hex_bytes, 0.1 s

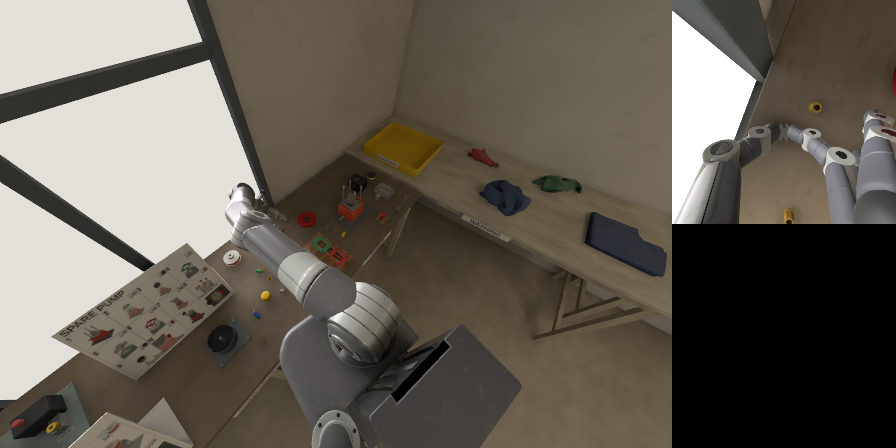R -383 962 758, 8 96 29, 93 3 -36, 7, tips 0 -17 175, 30 109 169, 0 14 177, -30 110 169. Base. Camera 1786, 0 80 60, 100 0 0

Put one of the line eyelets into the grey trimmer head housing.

7F880C7A0800800800FFF800800800800800800800800800800800800800800800
